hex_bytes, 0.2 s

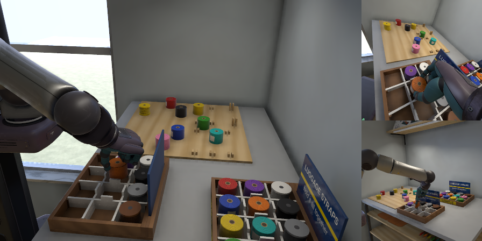R -145 380 586, -22 94 26, 76 0 65, 27, tips 15 16 124, 15 73 126, 7 44 65, -10 42 58, -22 42 52. Base. Camera 455, 1 41 91, 100 -2 0

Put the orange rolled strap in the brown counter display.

7D07FE88C800800800DFE800800800800800800800800800800800800800800800800800800
